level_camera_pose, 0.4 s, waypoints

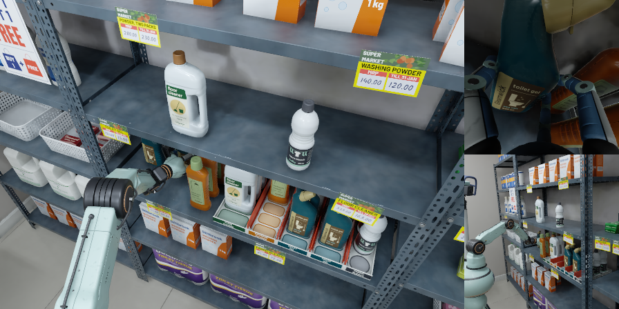R -165 955 993, 55 26 80, 83 -1 -56, 74, tips 0 -79 146, 19 20 148, -19 22 148. Base. Camera 1071, 0 69 72, 100 0 0
R459739498555526580583499444074t500500500i500500500m500500500 B500500500

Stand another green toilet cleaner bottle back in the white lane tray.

R459735498555526580583500444059t500530506i494479494m506478494
